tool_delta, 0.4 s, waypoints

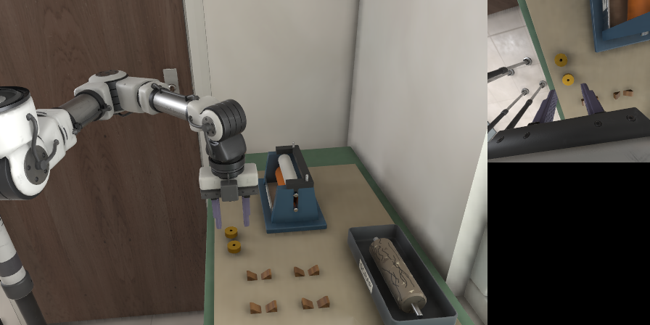R -48 488 650, 1 100 0, 100 -1 6, 46. Base. Camera 583, -2 48 88, 100 5 0

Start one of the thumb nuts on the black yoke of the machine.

R500500511 B500500500
